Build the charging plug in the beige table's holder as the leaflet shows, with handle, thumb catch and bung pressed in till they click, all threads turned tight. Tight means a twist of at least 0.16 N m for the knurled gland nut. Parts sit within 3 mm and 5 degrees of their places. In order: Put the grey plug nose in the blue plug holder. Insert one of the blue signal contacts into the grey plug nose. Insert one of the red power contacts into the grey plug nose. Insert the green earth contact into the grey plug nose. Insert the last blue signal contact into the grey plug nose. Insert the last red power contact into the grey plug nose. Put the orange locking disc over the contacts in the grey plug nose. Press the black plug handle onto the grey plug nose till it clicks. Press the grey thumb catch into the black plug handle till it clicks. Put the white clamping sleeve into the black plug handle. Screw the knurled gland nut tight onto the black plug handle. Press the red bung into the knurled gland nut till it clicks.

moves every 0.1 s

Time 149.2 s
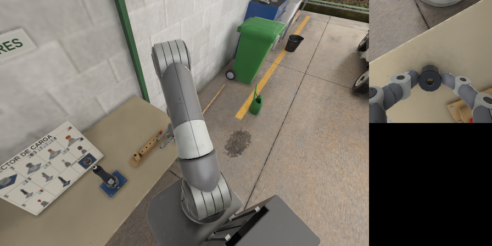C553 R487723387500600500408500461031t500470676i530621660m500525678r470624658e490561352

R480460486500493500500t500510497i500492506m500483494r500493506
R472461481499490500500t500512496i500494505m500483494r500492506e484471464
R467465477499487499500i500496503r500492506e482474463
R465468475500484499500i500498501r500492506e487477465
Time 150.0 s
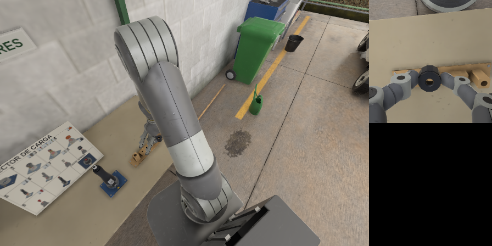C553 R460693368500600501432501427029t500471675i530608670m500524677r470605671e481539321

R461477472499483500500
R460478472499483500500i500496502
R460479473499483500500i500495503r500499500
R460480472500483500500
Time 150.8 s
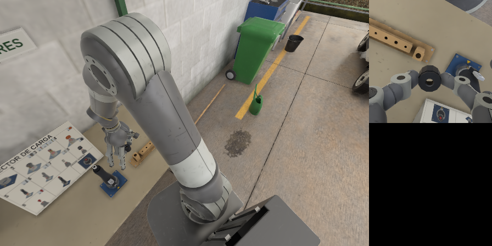C553 R423675342501600500479500402029t500471675i530598675m500524677r470597675e478533303

R458483471500483500500i500498501r500497501
R458485470499483500500
R458488471499485501500
R459491471500487501500
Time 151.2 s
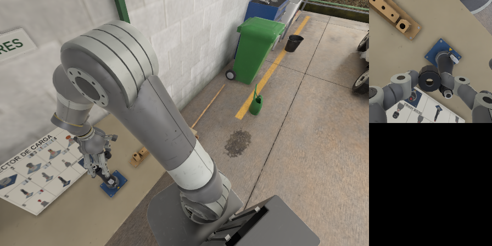C553 R405668329500600500505500400029t500471675i530596676m500524677r470594676e473534300

R465497474500490500500
R472502480500493500500
R483508488499496501500
R493511495
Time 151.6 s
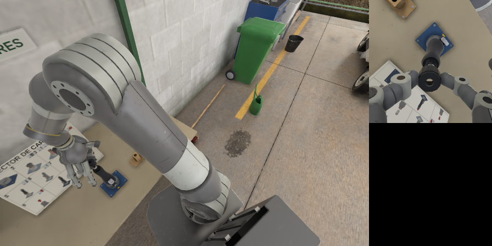C553 R392669320501600500517500401029t500471675i530596676m500524677r470594676e467538299

R499507500
hold
hold
R500500500
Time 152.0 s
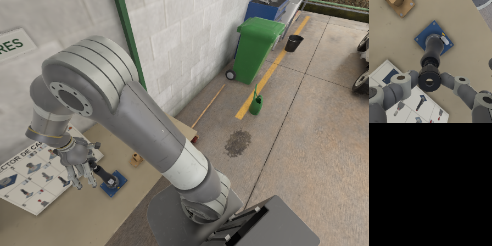C553 R392671319500600500517500401029t500471675i530596676m500524677r470594676e465539300

R500501500
R501504500
R502507500
R501510500
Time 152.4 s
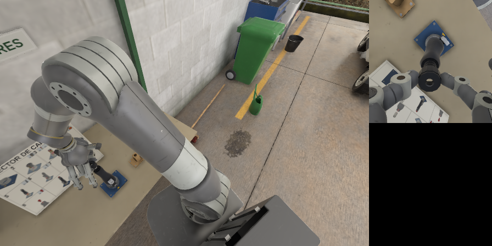C553 R392673319500600500516500401029t500471675i530596676m500524677r470594676e465539300

R501512500e493504498
R500510500e494504497
R500506500e496503500
R501505500e497502501
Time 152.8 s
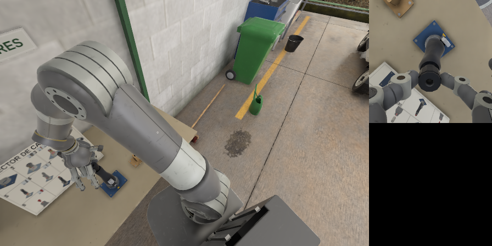C553 R392677320500600500517500401029t500471675i530596676m500524677r470594676e462541300

R501505500e498502501
Re499501501
hold
hold
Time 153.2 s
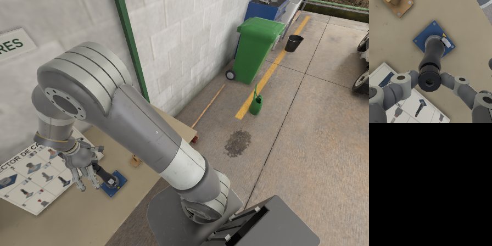C553 R392678319500600500516500401029t500471675i530596676m500524677r470594676e462541300

hold
R500501500500513500500
R500501500500529500500
R500501500500541500500
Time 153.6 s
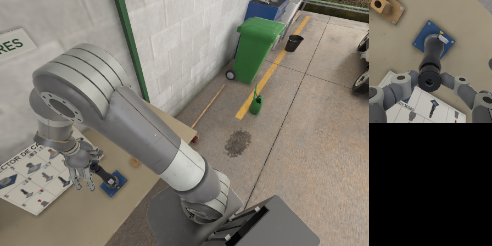C553 R392678319500600500487500401029t500471675i530596676m500524677r470594676e461541299

R500501500500550499500
R500501500500553499500
R500501500500554500500
R501501500500554500500e493501481
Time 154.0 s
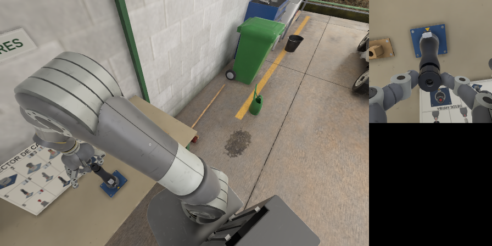C553 R392678319500600500419500441029t500471675i530596676m500524677r470594676e459542293

R501501500500554500500
R500501500500554500500
R500501500500554500500
R501501500500554499500
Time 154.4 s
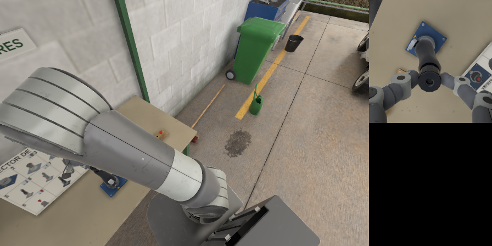C553 R391678319500600500402500520029t500471675i530596676m500524677r470594676e456542285

R501501500500554499500
R500501500500554500500e492506479
R500501500500554500500
R500501500500553500500
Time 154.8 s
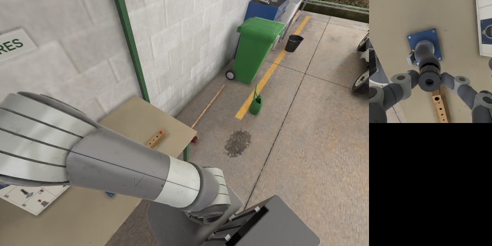C553 R391678320500600500448500586029t500471675i530596676m500524677r470594676e453545277

R500501500500554500500
R501501500500554500500
R501501500500553500500e491511476
R501501499500553500500
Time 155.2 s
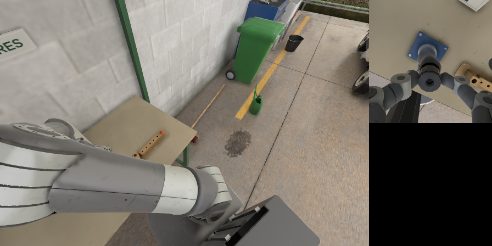C553 R392678320500600500528500596029t500471675i530596676m500524677r470594676e449549267

R500501499500554500500
R500501500500554500500
R500501500500553500500
R501501499500553500500
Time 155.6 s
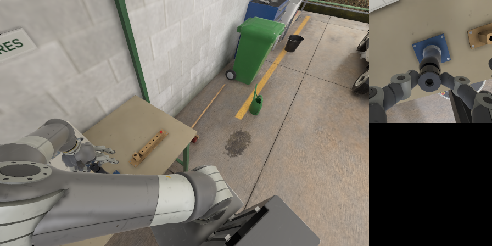C553 R392678320500600500590500544029t500471675i530596676m500524677r470594676e446555257

R501501499500550500500
R500501500500531500500e493516484
hold
hold
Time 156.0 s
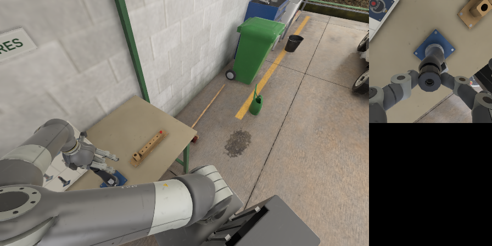C553 R392678320500600500600500508029t500471675i530596676m500524677r470594676e443560251

hold
Rt500506499m500492498
Rt500501500m500499500
Rt500498500m500501500
Rt500497500m500502500
Rt500496500m500503500
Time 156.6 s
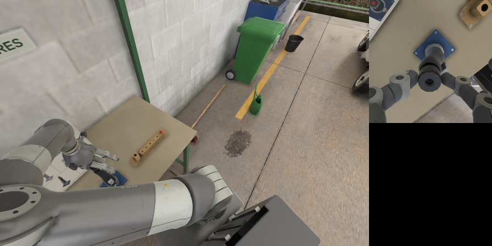C553 R392678320500600500600500508034t500469676i530596676m500526678r470594676e443560251

Rm500503500
Rt500499500
Ri500512493m500503500r500513494
Rt500499500i500517490m500503500r500517491
Ri500522486r500517490
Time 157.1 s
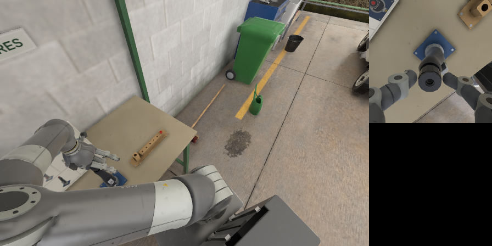C553 R392678320500600500600500508040t500467676i530604671m500530678r470604672e443560251

R500500500500493500500i500517488r500516489
R500500500500480500500i500512491m500501500r500514489
R500499500500467500500i500507494r500511491
R500499500500456500500i500504496
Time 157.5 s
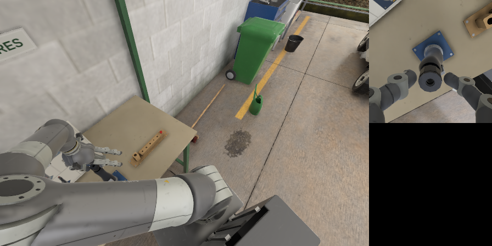C553 R392678320500600500593500537042t500466676i530622659m500531678r470621660e445557254

R500500500500450500500r500504497
R500500500500448500500i500502499r500502499
R500499500500448500500
R500499500500448500500
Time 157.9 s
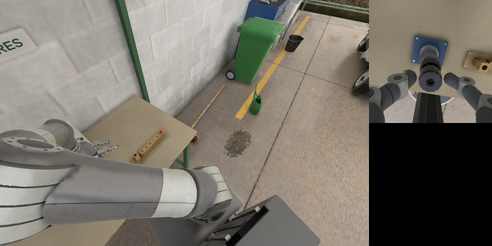C553 R392678320500600500538500592042t500466676i530625656m500532678r470625656e449550265

R500500500500448500500e506491520
R500500500500449500500
R500500500500449500500
R500500500500448500500
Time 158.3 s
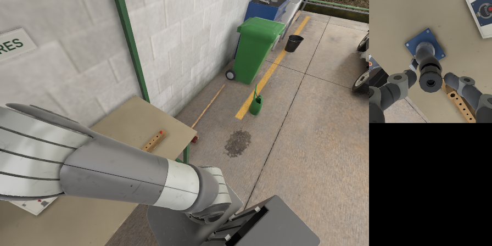C553 R392679320500600500459500591042t500466676i530625657m500532678r470625657e452546274

R500499500499448500500
R500499500500449499500
R501500500500449500500e505497514
R501500499499448500500
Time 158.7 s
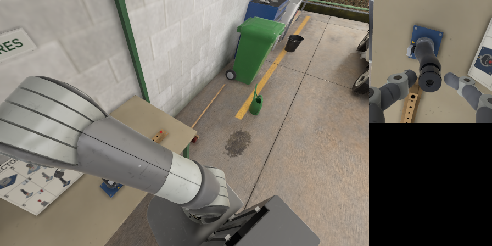C553 R392678319500600500406500533042t500466676i530625657m500532678r470625657e455543282

R501500500500448500500
R500500501500449500500
R500500500500449500500
R500500500500448500500
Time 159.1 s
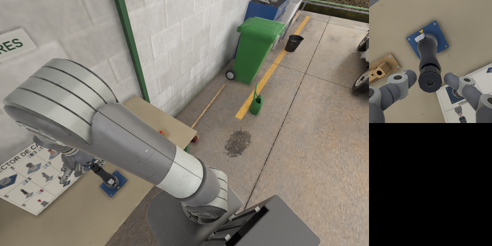C553 R392678319500600500411500455042t500466676i530625657m500532678r470625657e458542290

R501500500500448500500
R501500500500449500500e504499513
R501500500500449500500
R500500500500448500500
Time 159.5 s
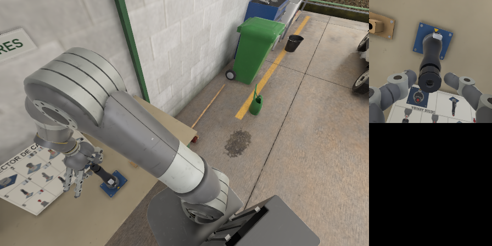C553 R392679319500600500472500404042t500466676i530625657m500532678r470625657e460541297

R500500501500460500500
R500500500500482500500
hold
hold
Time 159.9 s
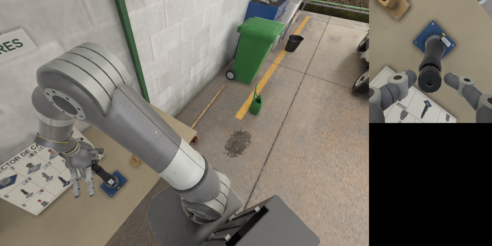C553 R392679319500600500508500400042t500466676i530625657m500532678r470625657e461542300

hold
R501499501500500500500t500505500m500496500
hold
R501500500m500496500
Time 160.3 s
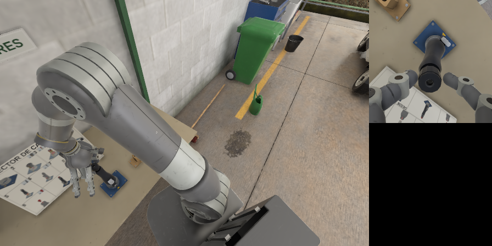C553 R392678319500600500508500400037t500469676i530625657m500529678r470625657e461541300

R501500500500502500500m500496499
R500500500500513500500t500512496i500496503m500482494r500497503
R500500500500527500500t500520493i500493506m500470488r500493506
R500500500500540500500t500520492i500493506m500471488r500491508e495501486
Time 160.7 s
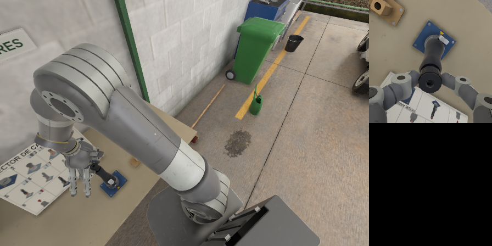C553 R392679319500600500487500401029t500472675i530621660m500525677r470622659e461541299

R500499500500548500500t500519493i500492506m500472489r500492507
R500499500500551500500t500517494i500492506m500474490r500492506
R500499500500552500500t500516495i500492506m500476491r500492506
R500499500500552500500i500492505m500477492r500494504
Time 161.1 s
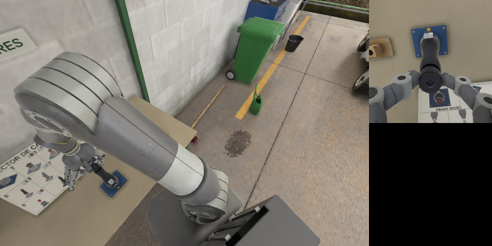C553 R392678319500600500421500439029t500473675i530612667m500525677r470612667e459542292

R500500500500552500500t500515495i500492505m500478492r500495504e493502482
R500500500500552500500i500492505r500497502
R500499500500552500500t500514496i500492505m500479493r500498501
R501499501500552500500t500513496m500480493r500499500
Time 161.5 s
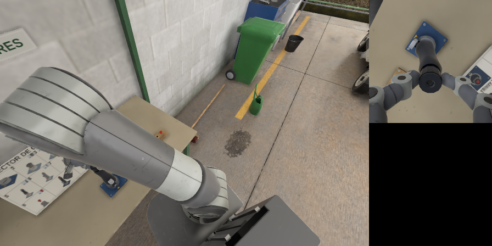C553 R392679319500600500401500515029t500473675i530603673m500525677r470606672e456543285

R501500501500551500500i500497502
R500500500500551500500t500512496i500499500m500481494r500504497e492506480
R500500500500552499500m500482494
R501500500500552499500
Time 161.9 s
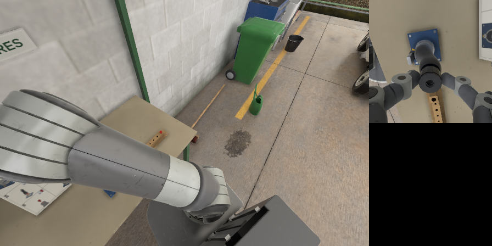C553 R392679320500600500443500582029t500472675i530599675m500525677r470601674e453545276

R501500500500552500500t500511497i500498501m500483495
R501500500500552500500i500497501
R501500500500552500500
R500500500500552500500i500497501m500484495e491512476
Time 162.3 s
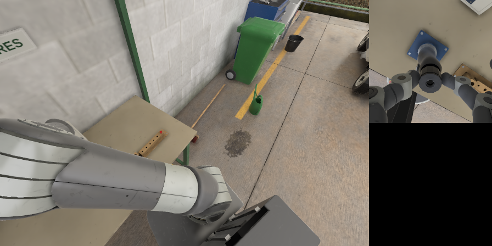C553 R392679320500600499520501598029t500472675i530597676m500525677r470601674e450548268

R501500500500551500500t500510497i500498501m500485495
R501500500501551500500m500486495
R501500500500552500500t500509497m500487496
R500501500500552500500
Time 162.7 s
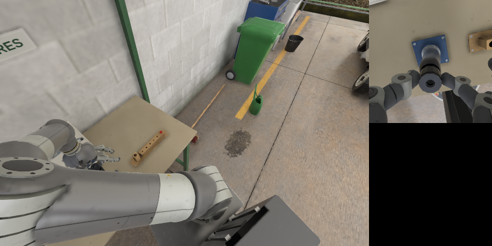C553 R392679320500600500585500553030t500472675i530595676m500525677r470601674e446555257

R500501500500548499500
R500500500500529500500
R500500500500510500500
R501500500500501500500
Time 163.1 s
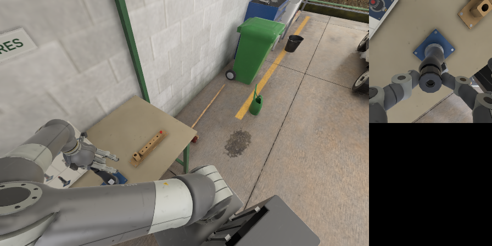C553 R392679320500600500600500508030t500472675i530595676m500525677r470601674e443560252

hold
hold
Rt500505499m500492498r500504498
Rt500501500m500499500r500501500
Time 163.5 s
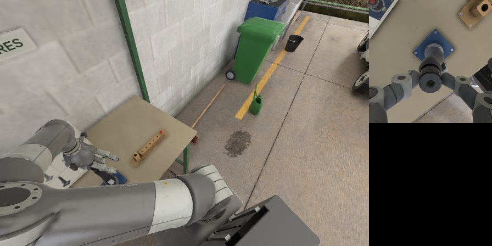C553 R392679320500600500600500509030t500472675i530595676m500525677r470602674e443560251

Rt500499500m500501500
Rt500497500m500502500
Rt500496500m500503500
Rm500503500
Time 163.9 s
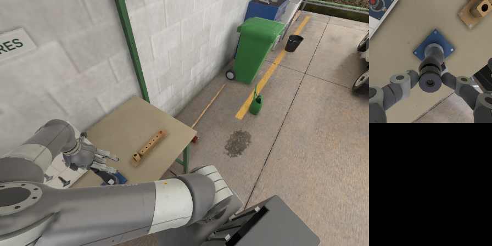C553 R392679320500600500600500509035t500469676i530595676m500528678r470600675e443560251

Ri500505497m500503500r500506497
hold
R500500501500495500500t500499500i500515492r500510494
R500500501500482500500t500499500i500520488m500501500r500512492
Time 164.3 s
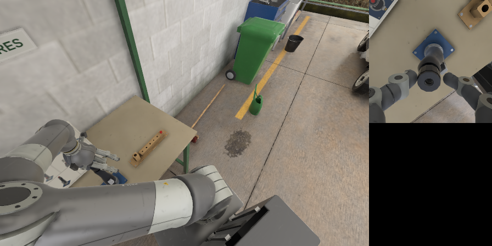C553 R392679320500600500599500512040t500467676i530601673m500530678r470606672e444559252

R500500500500469500500i500519488m500501500r500512491e505490511
R501499501500458500500t500499500i500514489r500509493
R500499500500451500500i500509493m500501500r500505496
R500500501500448500500i500506495r500507494
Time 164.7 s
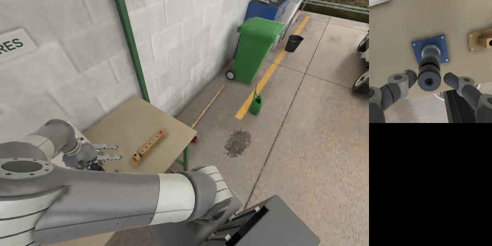C553 R392679320500600500574500567042t500466676i530621660m500531678r470614666e447553260

R500500500500448500500r500506495
R500499500500448500500r500505496
R500499500500448500500i500502498r500505496e507490520
R500500500499449500500r500505496
